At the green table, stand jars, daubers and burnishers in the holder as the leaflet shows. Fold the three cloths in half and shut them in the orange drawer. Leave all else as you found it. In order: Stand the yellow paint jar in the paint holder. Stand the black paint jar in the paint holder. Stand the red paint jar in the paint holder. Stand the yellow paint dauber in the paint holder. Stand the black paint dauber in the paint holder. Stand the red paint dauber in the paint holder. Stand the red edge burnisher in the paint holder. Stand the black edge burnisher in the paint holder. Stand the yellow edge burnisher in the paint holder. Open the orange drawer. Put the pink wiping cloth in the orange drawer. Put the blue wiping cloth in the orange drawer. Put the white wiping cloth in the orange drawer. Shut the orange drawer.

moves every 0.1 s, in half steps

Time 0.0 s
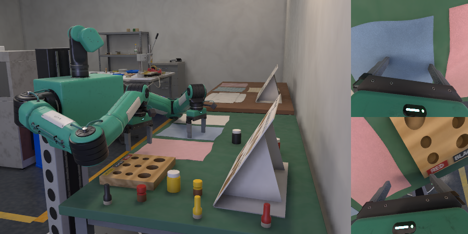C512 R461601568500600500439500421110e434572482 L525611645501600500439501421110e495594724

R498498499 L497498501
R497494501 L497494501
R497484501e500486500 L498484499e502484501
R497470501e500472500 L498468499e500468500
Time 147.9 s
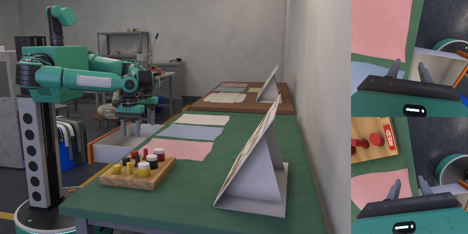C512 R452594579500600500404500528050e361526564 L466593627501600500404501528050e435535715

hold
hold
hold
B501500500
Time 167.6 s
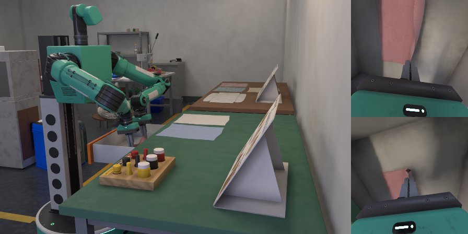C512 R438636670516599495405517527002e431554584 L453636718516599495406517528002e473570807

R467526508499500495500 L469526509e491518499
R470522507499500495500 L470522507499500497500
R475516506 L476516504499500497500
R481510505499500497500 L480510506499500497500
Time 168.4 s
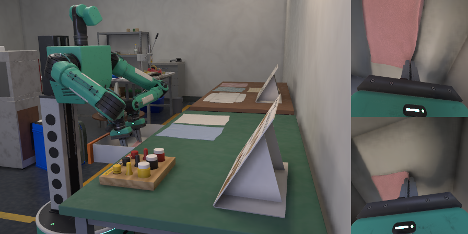C512 R430642672520598494406521527002e431562587 L445642720520598494406521528002e470575807

L497498501
hold
R498498499498500499514 L497500501500500500514
R498498499498500499508 L498498499500500500508
R499498502500500500500 L500498500
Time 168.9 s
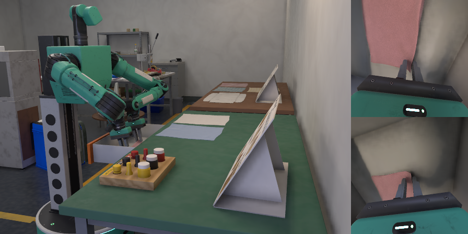C512 R430642672520598494406521527016e431562587 L445642720520598494406521528010e470575807

hold
R498500499
hold
hold
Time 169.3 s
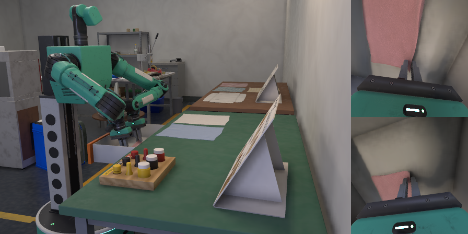C512 R430642672520598494406521527010e431562587 L445642720520598494406521528010e470575807

hold
R499498502500500500510 L497500501501500498510
L497498501
R498498499
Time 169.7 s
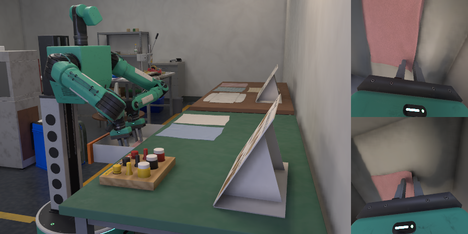C512 R430642672520598494406521527020e431562587 L445642720520598494406521528020e470575807

R498498499
R498498499500500500510 L498498499500500500510
hold
R498496499500500500507 L498496499498500499508
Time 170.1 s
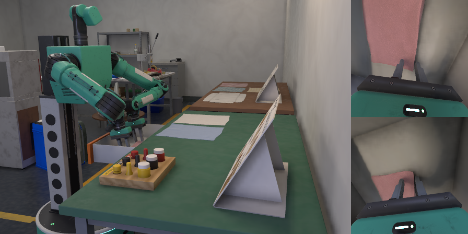C512 R430642672520598494406521527037e431562587 L445642720520598494406521528038e470575807

R497494501
R499494502 L499494502500500500500
hold
hold
